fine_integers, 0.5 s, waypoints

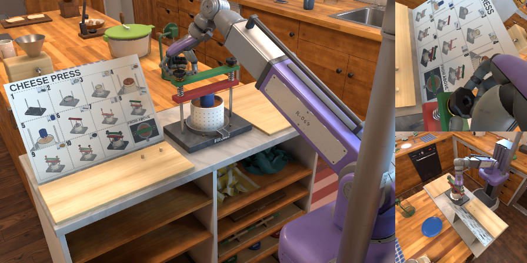R 636 192 232, 0 -1 -100, 59 81 -1, 19, tips 17 22 105, 17 75 105, 7 36 86, -8 32 78, -18 32 70. Camera -383 698 698, 76 -42 -50, -50 -87 -3
63554,19220,23248,-9694,-29873,202,1889,1660,2157,10467,1661,7462,10533,670,3630,8630,-833,3178,7791,-1807,3244,7000

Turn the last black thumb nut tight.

63648,19238,23303,-7886,-30351,42,0,1702,2843,10297,1768,6544,10199,670,3441,8242,-833,3087,7411,-1638,3137,6578
